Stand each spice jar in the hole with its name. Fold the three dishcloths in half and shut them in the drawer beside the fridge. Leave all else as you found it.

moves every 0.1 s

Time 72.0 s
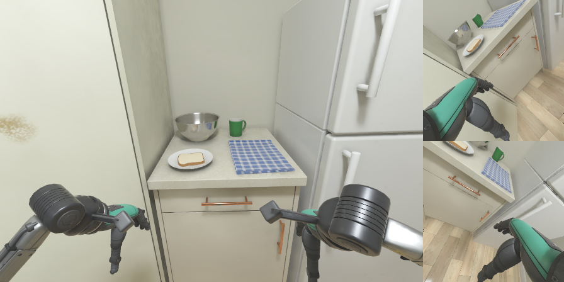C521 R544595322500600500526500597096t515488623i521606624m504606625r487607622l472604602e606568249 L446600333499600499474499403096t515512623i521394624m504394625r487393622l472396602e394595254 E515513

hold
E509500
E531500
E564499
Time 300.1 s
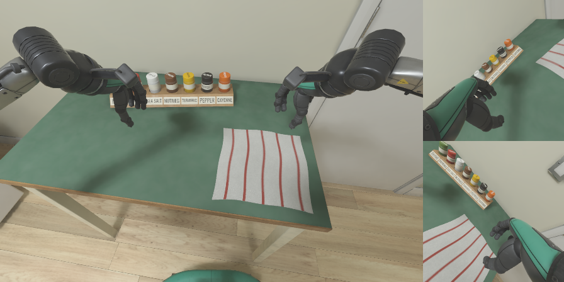C551 R545584338500600500479500598047t515516624i524578626m507578625r490540566l479539560e616539263 L450584337500600500480500402047t515484625i521422625m504422626r487422622l473419609e381558258 E500544

B490470471
B491473473
B491475476
B492478479
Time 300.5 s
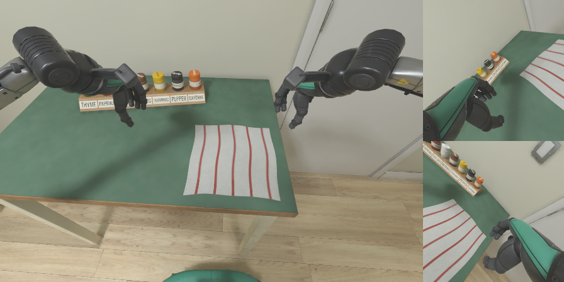C551 R545584338500600500479500598047t515516624i524578626m507578625r490540566l479539560e617539262 L450584337500600500480500402047t515484625i521422625m504422626r487422622l473419609e381558258 E500544

B494481481
B495484483
B495486487
B496489490
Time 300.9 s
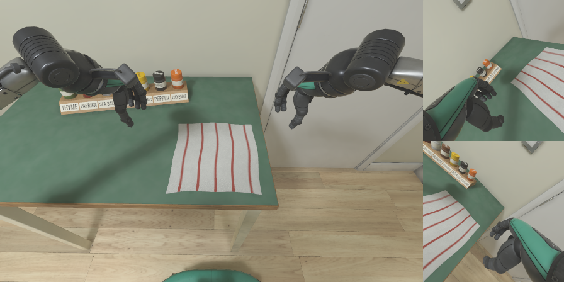C551 R545584338500600500479500598047t515516624i524578626m507578625r490540566l479539560e618539261 L450584337500600500480500402047t515484625i521422625m504422626r487422622l473419609e382558259 E500544

B498492492
B499495495
hold
hold
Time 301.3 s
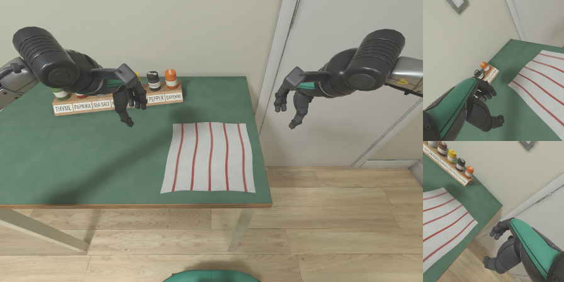C551 R545584338500600500479500598047t515516624i524578626m507578625r490540566l479539560e618539261 L450584337500600500480500402047t515484625i521422625m504422626r487422622l473419609e383558259 E500544

hold
hold
hold
R496505500 L505505499
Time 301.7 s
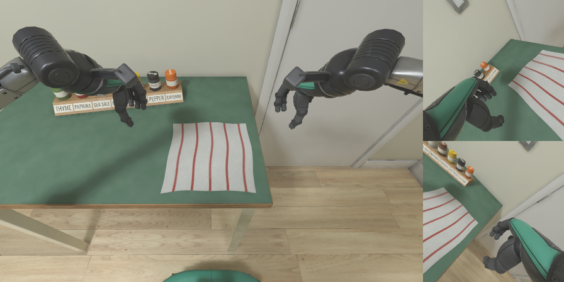C551 R545584338500600500479500598047t515516624i524578626m507578625r490540566l479539560e618539261 L451584337500600500480500402047t515484625i521422625m504422626r487422622l473419609e383558259 E500544

R490512499 L510512499
R485518499 L514519499
R481522499 L518524499
R478527499 L522527498
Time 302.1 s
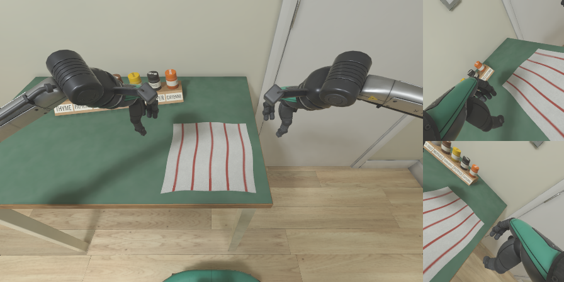C551 R538593337500600500479500598047t515516624i524578626m507578625r490540566l479539560e616543265 L458593336500600500480500402047t515484625i521422625m504422626r487422622l473419609e386562261 E500544

R476529498 L524530498
R476530498 L524531498
R477530499 L522531498
R481530500 L518530499
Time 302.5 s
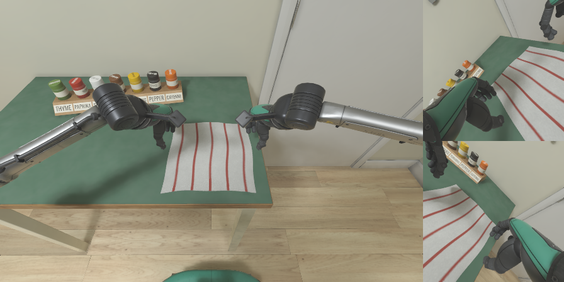C551 R528606337500600500479500598047t515516624i524578626m507578625r490540566l479539560e610550271 L467607335500600500480500402047t515484625i521422625m504422626r487422622l473419609e392570263 E500544

R486527500 L514528499
R491522500 L510523499
R494515500 L506516499
R497508500 L503508500
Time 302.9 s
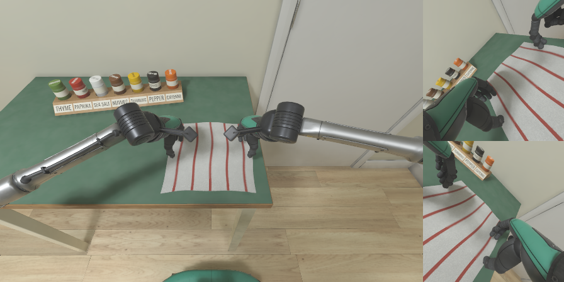C551 R524614337500600500479500598047t515516624i524578626m507578625r490540566l479539560e606554274 L471615335500600500480500402047t515484625i521422625m504422626r487422622l473419609e396575263 E500544

R499502500
L500500500
hold
R500500500
R500502500 L500501500
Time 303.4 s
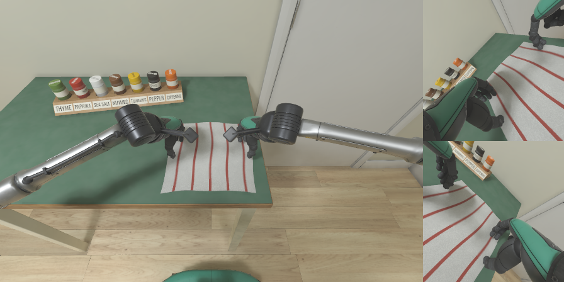C551 R524615337500600500479500598047t515516624i524578626m507578625r490540566l479539560e605555274 L471616335500600500479500402047t515484625i521422625m504422626r487422622l473419609e396575263 E500544

R500503500 L499503500
R500505500 L499505500
R500506500 L499507500500499501500
R499507500 L499508499
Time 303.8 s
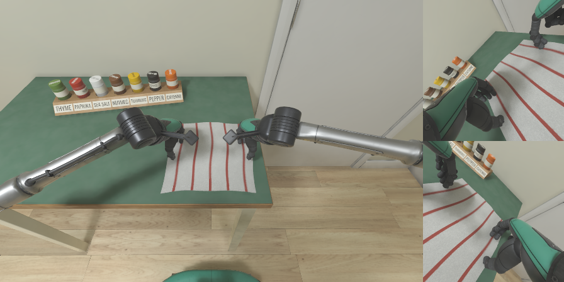C551 R524618337500600500479500598047t515516624i524578626m507578625r490540566l479539560e605556274 L471619335499600500480500402047t515484625i521422625m504422626r487422622l473419609e396576262 E500544

R499507500500499500500 L499507499
R500505499 L499505500
R500503499 L500504500
R500502500
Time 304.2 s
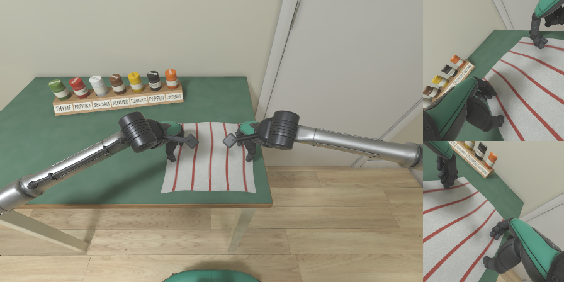C551 R524620337500600500478500598047t515516624i524578626m507578625r490540566l479539560e605557274 L471621335499600500480500402047t515484625i521422625m504422626r487422622l473419609e397576262 E500544

hold
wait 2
R500500500 L499500500
R500501500 L499501500
R500503500 L500503500
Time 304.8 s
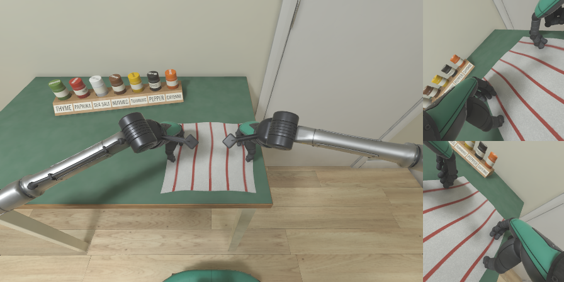C551 R524620337500600500478500598047t515516624i524578626m507578625r490540566l479539560e605557274 L471621335499600500480500402047t515484625i521422625m504422626r487422622l473419609e396576262 E500544

R500503500 L500503500
R500503500 L500503500
R500503499i500501500 L500503500
R500504499m499501500 L500504500
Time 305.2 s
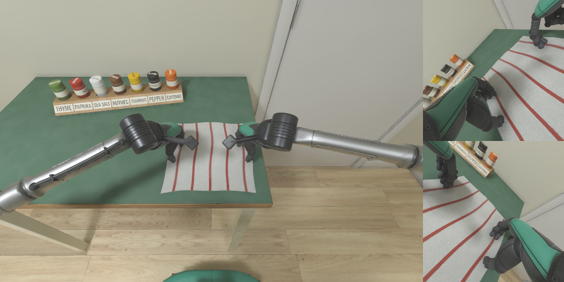C551 R524621338500600500478500598047t515516624i524578626m507578625r490540566l479539560e604557274 L471622336499600500480500402047t515484625i521422625m504422626r487422622l473419609e397577262 E500544

Rm499501500 Lt500500499m500499499
hold
Ri500501500
Rt500499501m500501501 L500503500
R501503500 Li500499500
Rm500502501 Lm500500501
Rt500505500i500495500m500495500 Lt500495501i500505500m500504501r500506500l500506500
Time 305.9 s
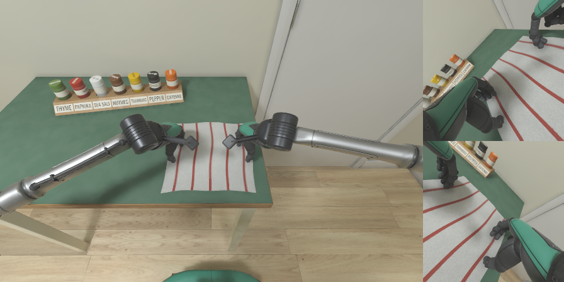C551 R524621338500600500478500598047t515516625i524578625m506578625r490540566l479539560e605557274 L471622336499600500480500402048t515485624i521422625m504422625r487422622l473420609e397577262 E500544

hold
Ri500495500 Lm500505500r500506500l500506500
Rt500505500i500495500m500494500 Lt500495500i500505500m500506500r500506499l500506500
Rt500506500i500495500 Lt500494500i500505500m500506500r500506500l500505500
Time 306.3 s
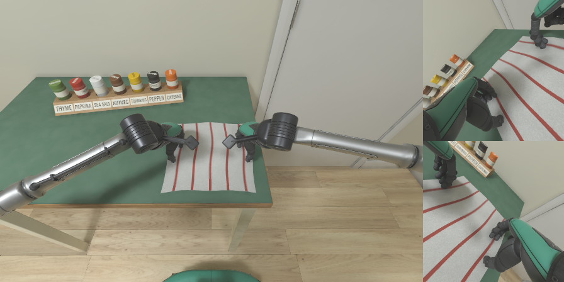C551 R524621338500600500478500598042t515517625i524572626m506575626r490540566l479539560e604557274 L471622336499600500480500402041t515484625i521429625m504426626r487430622l472428609e397577262 E500544

Ri500495500m500494500 Li500505500m500506500r500506500l500505500
Rt500507499i500495500m500499499 Lt500497499i500505500m500506499r500505500l500505500
Rt500503499i500495500 Lt501498499i500505500m500507499r500506500l500505500
Ri500495500 Li500505500m500506499r500506500l500505500
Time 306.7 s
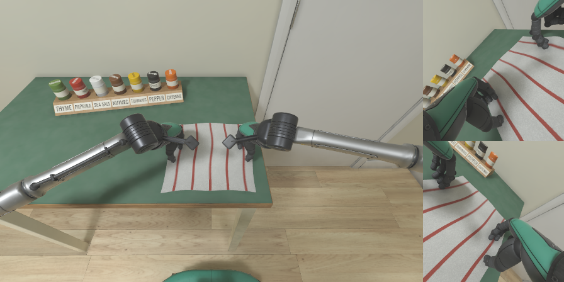C551 R524621338500600500478500598037t515519625i524567626m506574625r490540566l479539560e604557274 L471622336499600500480500402036t515484624i521434626m504432625r487437622l472434609e397577262 E500544

Ri500494500 Li500505500m500505500r500505500l500505500
Ri500494500 Li500506500m500505500r500506500l500505500
Ri500493499 Lt500498500i500506499m500505500r500506500l500505500
Rt500505500i499496499m500498500 Li500507499m500505500r500506500l500505500
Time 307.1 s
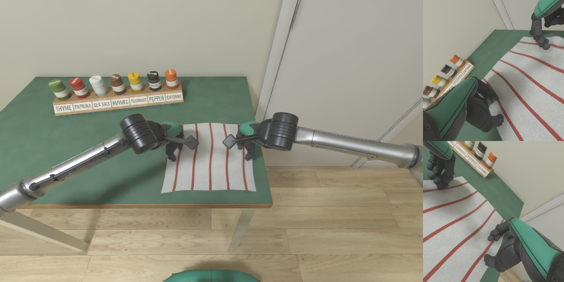C551 R524621338500600501478499598034t515520624i524564626m506574625r490540566l479539560e605557274 L471622336500600501480501402030t515482624i521437626m504438625r487444622l472440609e397577262 E500544

Rt501513498i499492497m500494499r500500497l500501498 L499504498i500502499m500505500r500506500l500505500
Rt501520496i498489496m500491498l501500497 Lm500505500r500506500l500505500
Rt502519495i498487496m500491498r500500497 Lm500505500r500506500l501505500
Rt501514496m500493498r500500497l501501497 Lm500505500l501505500
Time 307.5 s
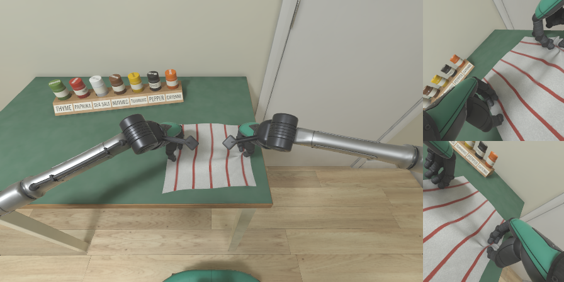C551 R524621337500600500478500598006t517539621i523555623m506565623r490540563l479539557e605557274 L471622336500600501480501402027t515481624i521436626m504443625r487451622l472446609e397577261 E500544

Rt501508498i499492499m500495499r500500497l501500497 Lm500505500l501505500
R500502499t500506499m500495499r500500497 Li500502499m500506499l500504500
R500503499i499493498r500500497l500500498 Lt500488499i500504499m500503499r500494500l500496500
Rt500509497i499492497m500495499l500500498 L499505498t502473494i499512497m501507497r500495500l500495500
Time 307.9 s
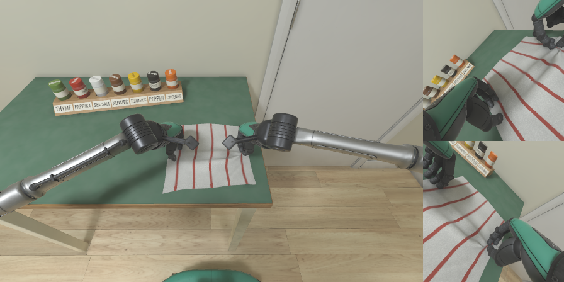C551 R524621338500600500478500598002t517540621i523553624m506561623r490540559l479540554e604557274 L471622336500600501480501402020t515477624i521440625m504445626r487450622l473448609e397577262 E500544

Ri499491497m500495499r500501497 Lt504460486i499519493m501510494l500496500
Rt500510497l500501498 Lt504463484i499519492m501512494r500501500l500501500
Rm499495499 Lt502477489i499515494m501510496r500503500l500503500
Rt500511496i497491497r499501499 Lt502485493i498515494r500504500l500504500
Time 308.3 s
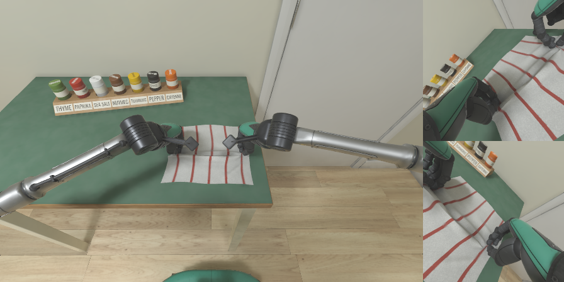C551 R524621338500600500478500598001t517539622i524552624m506560623r490541557l479540552e604557274 L471623335500600500480500402000t516451617i522448623m505456621r487450622l472448609e397577261 E500544

R500503498t500512496i497490497m499494498l500501499 L500503500t502484493i498516494m500506499r500504500l500504500
Rr499501499 Lt503483491i499518492m500506498
Ri498489496m500495498r500501499 Lt503482491i502520492
Rt501512496m500495498r500502499 Lt504480490i503521491m501505499
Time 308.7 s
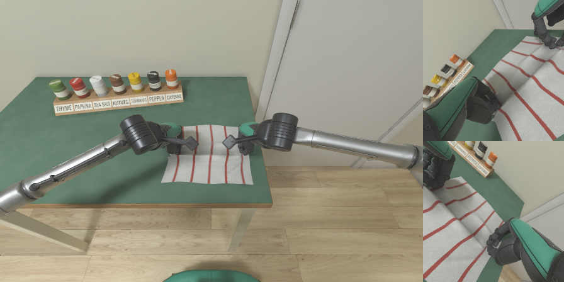C551 R524621338500600500478500598000t516540622i524551625m506558623r490542556l478541551e605557274 L471622336500600501480500402000t515452618i520447625m504459621r487453622l472451609e397577262 E500544

Ri497489496
R500500501500500500500 L500500501500500500500t504479489i499521490m501504498
Rt501513495i497489496m500494498 L500500501m501505497
Rt501514495i497488496 Li499523490
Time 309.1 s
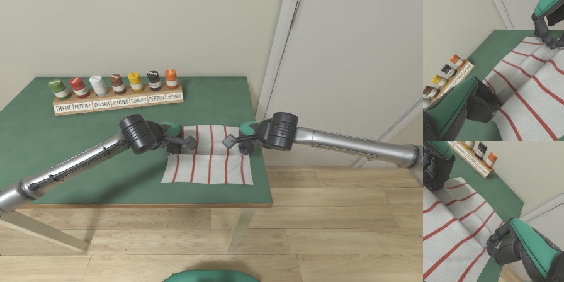C551 R523621338500600500478500598000t516540623i523550626m506556623r490543556l478541551e605557274 L471622336500600501480501402000t516451619i521447625m504459622r487453622l472451609e396577261 E500544

R501501500 Lt504479488
Rm500495498 Lm501504497
Rt501515494i498488495m500495498 Lt504478488i498523489
Ri498488495
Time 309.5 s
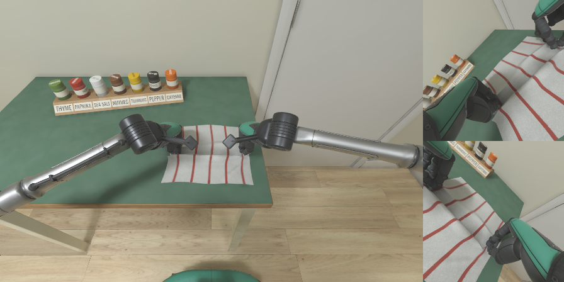C551 R524621338500600501478499598000t516540623i523550626m506555623r490543556l478541551e605557274 L471622336500600501480501402000t515452619i521448626m504459622r487453622l472451609e397577261 E500544

R501500500 L501499500
R500498500t502513495m499495498 L501497500t504478487
R500495500 L501495500
R500493500 L500493500
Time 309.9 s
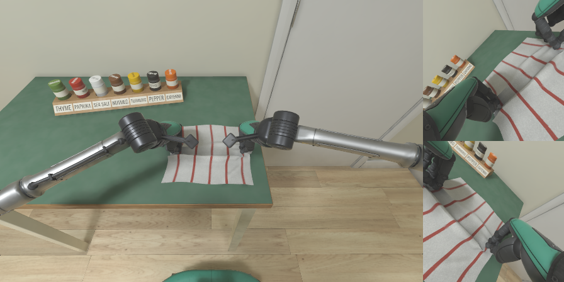C551 R524619337500600500478500598000t514547620i524544624m506553622r490543556l478541551e605557273 L471621335500600501480500402000t515451619i522447626m504459622r487453622l472451609e396576261 E500544

R500491500m500496499 L499491500
R500490500 L500490500
R500491500 L500491500
R500493500m500495498 L500492500t503485492i498519491m500498499r500496500l500496500
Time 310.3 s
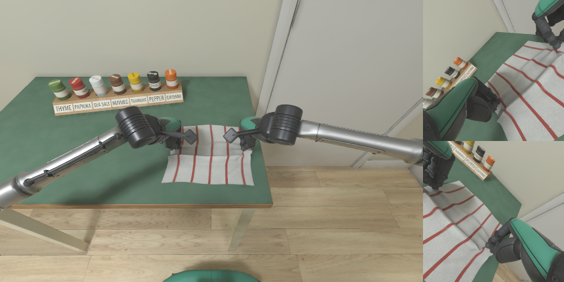C551 R524616338500600500478500598000t514547621i524544624m506553623r490543556l478541551e605555274 L471617336500600501480501402000t515451619i522447626m504459622r487453622l472451609e396576262 E500544

R500494500t503509497 L500494500t501493496i499514494m500496500
R500496500 Lt500501499i500509497m500495501
Rt503510496i497497498 Lt499510502i500504499m500494503
Lt498511503i498502500
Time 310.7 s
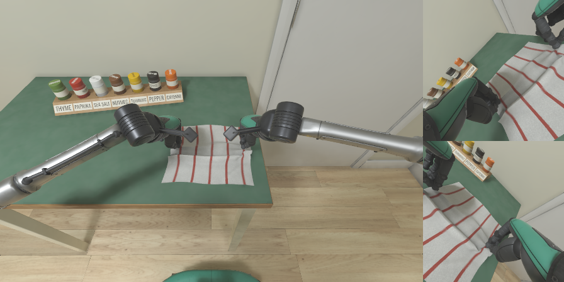C551 R524614338500600500478500598000t514547621i523546624m506554624r490543556l478541551e606555274 L471616336500600501480501402000t516455620i523448626m504455623r487449622l472447609e396575262 E500544

R500500499500501500500t503507497i498499499m500496498 L500499499500499500500t498511503i499500500m499493504r500498500l500498501
R499499498500503500500t502492502i501511502m500508501r500498502l500499501 L501499498500497500500t498518504i501488503m499484504r500487501l498488503
R498499498500504500500t501469504i504531504m500520502r500497508l501498505 L502499497500496500500t499528502i501474503m499469502r499476501l498477502
R498499498500504500500t501463504i504537503m500532502r500498506l501498508 L502499497499496500500t500530501i501468501m500467500r500467499l500471500
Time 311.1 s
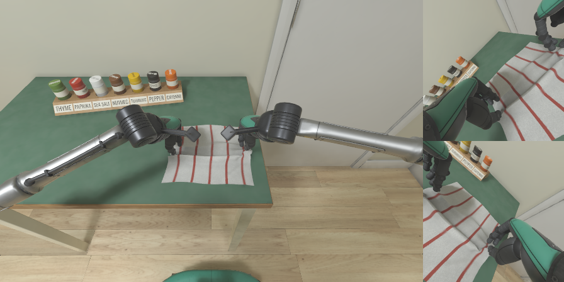C551 R523614337500600500482500598019t514532624i525565627m506566625r490541560l479540554e605555274 L471615335500600500485500401031t514479624i523434629m503431627r487432623l470431612e397576263 E500544

R499499498500504500500t500465502i501529500m500526501r500499504 L501499498499496500500i499473499r501475499
Ri498515498r500500502 Lt501510500i498484497m501487499l501485497
Rt501492500i497505498r500500502l500500502 Li499492497m501495499l502493498
Rt501498500i498502499r500500502 Li499498498
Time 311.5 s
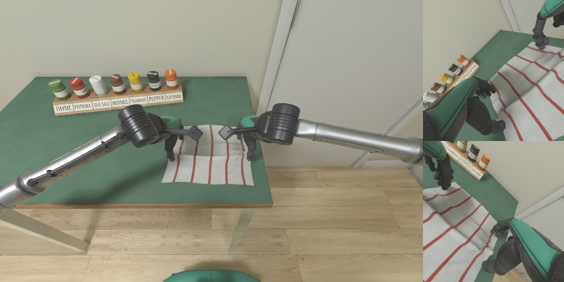C551 R523614337500600501485499599066t515506625i524586626m506587626r490541564l479539559e605555274 L471615334500600500487500401066t515494624i522413626m504413626r488413622l472413610e398576263 E500544

Rr500500502
Rr500500502
Lt500499500
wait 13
R499502499 L500501500
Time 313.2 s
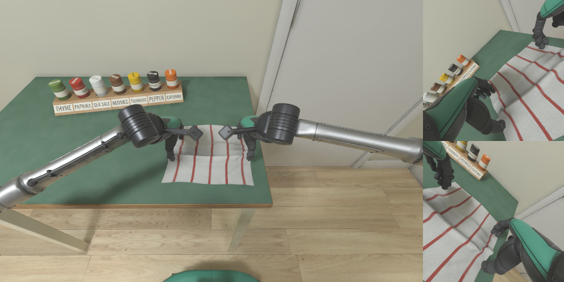C551 R523614337500600500485499599066t515506625i523587626m506587626r490540566l479539560e605555274 L471615334500600500487500401066t515493624i521413625m504413625r488413622l473411609e398576263 E500544

R499504499 L500504500
R500507500 L500507499
R500509500 L500508499
R500509500 L500509500
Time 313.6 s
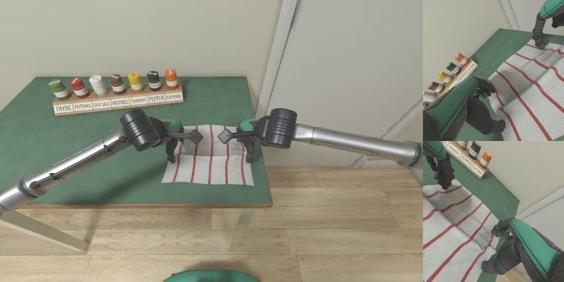C551 R523617336500600500485500599066t515506625i523587626m506587626r490540566l479539560e604557274 L471618334500600500487500401066t515493624i521413625m504413625r488413622l473411609e398577262 E500544

R500508500 L500509500
R500507500 L500507500
R500505500 L500505500
hold
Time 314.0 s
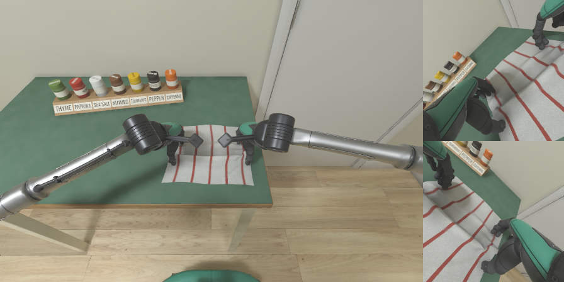C551 R523620337500600500485500599066t515506625i523587626m506587626r490540566l479539560e604558274 L471621334500600500487500401066t515493624i521413625m504413625r488413622l473411609e398578262 E500544

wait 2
R500500499 L500500500
R500501499 L500501500
R500502500 L500502500
R500502500 L500502500
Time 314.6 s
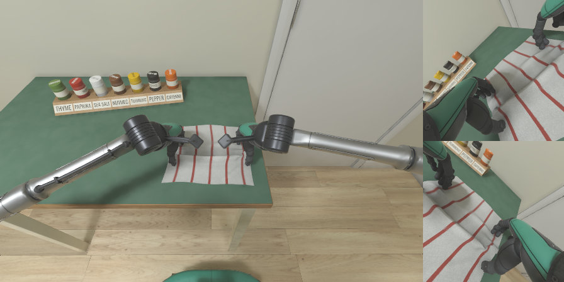C551 R523621336500600500485500599066t515506625i523587626m506587626r490540566l479539560e604558274 L471622334500600500487500401066t515493624i521413625m504413625r488413622l473411609e398578261 E500544

R500502500
R500502500 L500501500
L500502500
R500502499
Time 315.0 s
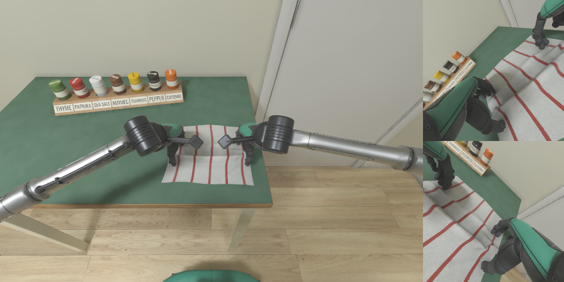C551 R523621337500600501485499599066t515506625i523587626m506587625r490540566l479539560e604558274 L471622335500600500487500401065t515494624i521413625m504413625r488413622l473411609e398578262 E500544

hold
Lm499499500
R500502500m501500500
Rt500493500i500507500m501507500 Lt500505501i500495500m499494501r500495500l500495498
Rt500486499i500512500m501514499 Lt501513500i500490500m500487500r500489500l500492497
Rt500478497i500516499m500523499 Lt501520498i500486500m500478500r500487499l500489495
Rt500477495i500513499m500524498 Lt501523495i500489500m500474498r500488500l500492496
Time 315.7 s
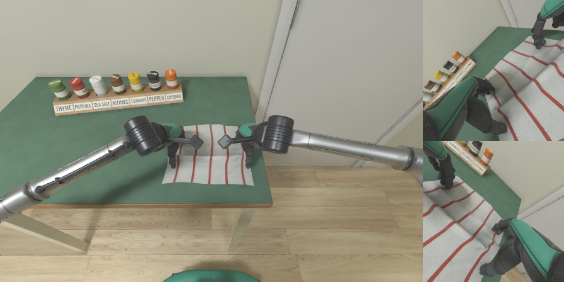C551 R523621337500600501485499599088t515495624i524599626m507597625r490540566l479539560e603558274 L471622335500600500487500401085t515504624i521402626m504404625r488403622l473404607e398578262 E500544

Rt500483494i500507499m500520498 L500502500t501518494i500493499m500478497r500492500l499493496
Rt500498499m500513497 Lt500504499i500496499m500485497r500494500l499493497
Rt500505502m500504499 L500501500t500496502m500499500
R500501500t500507503m499493502 Lt499493503i500496499m500508502
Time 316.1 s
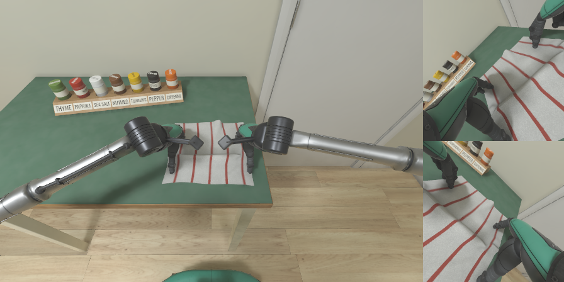C551 R523621336500600501485499599096t515483621i524605624m507618622r490540566l479539560e604558274 L472623334500600500487500401096t515517621i521397625m504382623r488394622l472397603e398578261 E500544

Ri500501500m500489503 L500501500i500496499m500511503
L500502501i500496499
R500502500t500502501m500492502 Lt500497501i500499500m500507501
Rm500492501 Lm500507501
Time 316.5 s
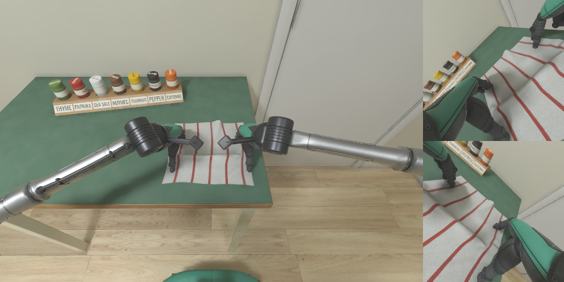C551 R523622337500600501485499599096t515486622i524605625m507611624r490540566l479539560e603558274 L472623335500600500487500401096t515514622i521393624m504389625r488393622l472396602e398579261 E500544

Rt500502501m500492501 Li500501500m501507501
Rm500491501 Lt500497501m501508501
Rt500502501 Lt500496501i500499500
Rm500492502 Lm500508501
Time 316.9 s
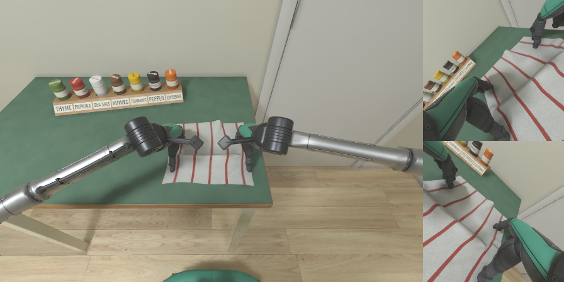C551 R523622337500600501485499599096t515487623i524605625m506608624r490540566l479539560e603558274 L472623335500600500487500401096t515513623i521397625m504392624r488393622l472396602e398579261 E500544

Rt501503501 Li500497499
Rm500492502 Lt500497501m500507502
Lm500507502
Li500501500
L500502498
Rm499492502
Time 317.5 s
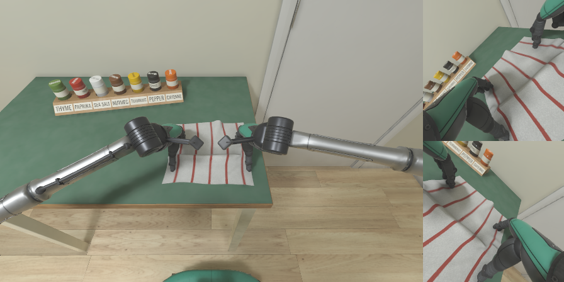C551 R523621337500600502485498599096t515488623i524605625m506607625r490540566l479539560e603558274 L472623335500600501487501401096t515511623i521395624m504394625r488393622l472396602e398579261 E500544

hold
Lt500498500
R501502499t500502501m500492501
hold
Rm500492501
hold
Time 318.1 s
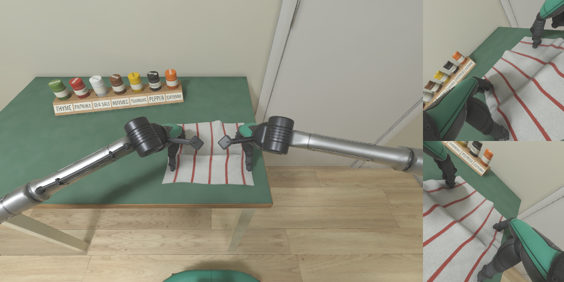C551 R523621337500600501485499599096t515489623i524605625m506605625r490540566l479539560e604558274 L472623335500600501487501401096t515509623i521395624m504394625r488393622l472396602e398579261 E500544

Lt501498500
hold
Rt499500500
hold
Rm499494501
L500503499
R500503498
Rm500495501
L500502499
Rt500499500
Rm500495501
hold
Rm500496501
R501502499
Rt500499500
Lm500505501
R500503499m500496500
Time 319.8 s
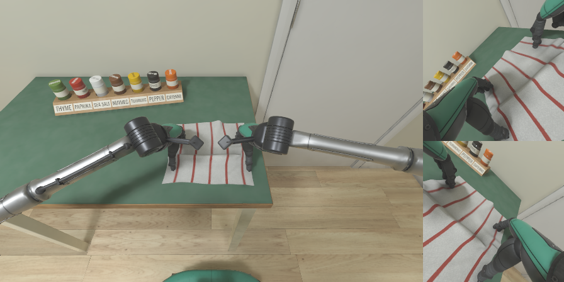C551 R523621337500600501485499599096t515488623i524605625m506606626r490540566l479539560e604558274 L472623335500600501487501401096t516509623i521395624m504394625r488393622l472396602e398579261 E500544

Lt500499500m500504501
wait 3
Rm500497501 Lt500499501
Lt500501501
Lt499502500
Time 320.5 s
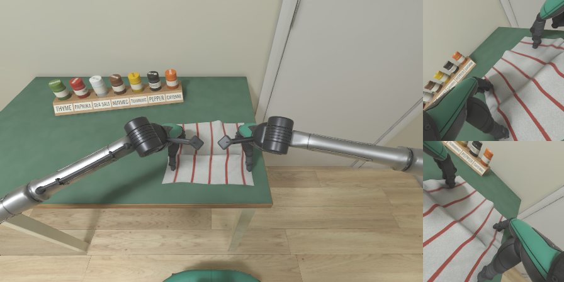C551 R523621337500600501485499599096t515487623i524605625m506606625r490540566l479539560e603558274 L472622335500600501487501401096t516508624i521395624m504394625r488393622l472396602e398579261 E500544

Lt499504499
Rt500501500 Lt499505498m500503501
hold
Lt500502500
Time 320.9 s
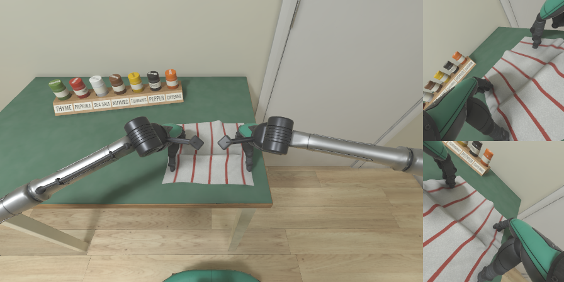C551 R523621337500600501485499599096t515488623i524605625m506606625r490540566l479539560e603558274 L472622335500600501487501401096t515513622i521395624m504394626r488393622l472396602e398579261 E500544

Rt501500500m500497501 Lt500500501
hold
hold
Rt501501500
Lm500503500
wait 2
Rt500501500
Rt500503500
Rt500504501m500497502 Lm500502501
hold
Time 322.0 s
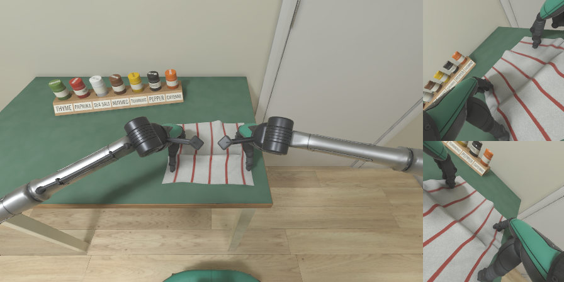C551 R523621337500600502485498599096t516491623i524605625m506606626r490540566l479539560e603558274 L472623335500600501487501401096t515513623i521395624m504394625r488393622l472396602e398579261 E500544

hold
Rm500497501
Lt501499500
R501502500498500500500m500497500
R501502500497500499500 L499502500498500500500
R500502500497500499500t499499500m500498500 L499502501m501503501
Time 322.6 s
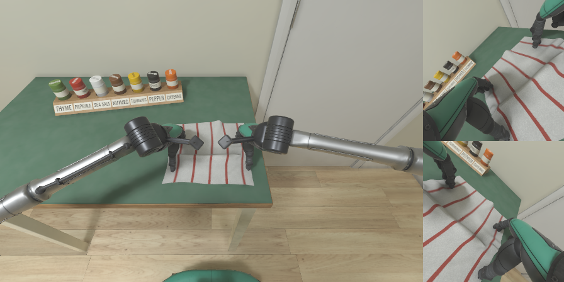C551 R523621337500600501485499599096t516492624i524605625m507606626r490540566l479539560e603558275 L472622335500600500487500401096t516512623i521395624m504394625r488393622l472396602e398578261 E500544

R500502500497500500500t499496500 L500501501497500500500
R501502501496500500500 L500501501496500500500t499501500
R501502502496500499500 L500502502496500501500
R500502502496500499500t500499500 L500502504m500501500
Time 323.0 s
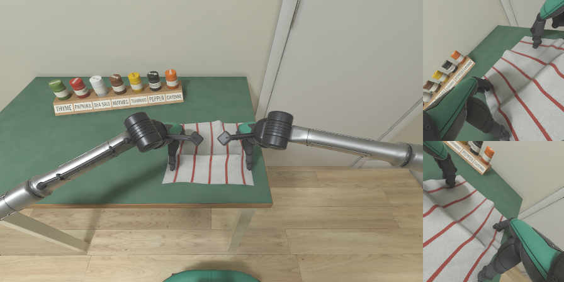C551 R523621337501600498485502599096t515488623i524605625m506605625r490540566l479539560e603558276 L472622335500600497487497401096t515513623i521395624m505395626r488393622l472396602e399578263 E500544

R501502502m500499500 L500503506
R501502504497500500500 L499503507498500500500
R502503506 L499503508m499496500
R502503507m500501500 L499503509m499493500
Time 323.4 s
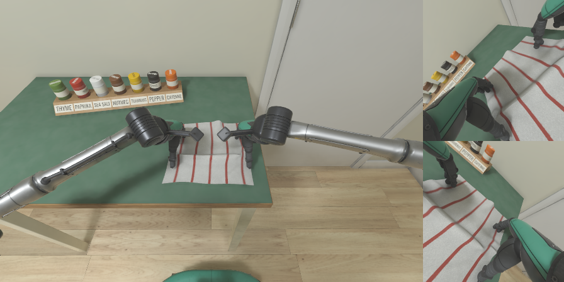C551 R523620339501600496485505599096t515488623i524605625m507602625r490540566l479539560e602557277 L472622338500600496487496401096t515513623i521395624m505401626r488393622l472396602e400578265 E500544

R502503508m500504500 L499502509m498491500
R503503509m499506500 L498502509m498489499
R503502509m499508500 L499503509m499490499
R502503508m498510500 L499503509m499490498
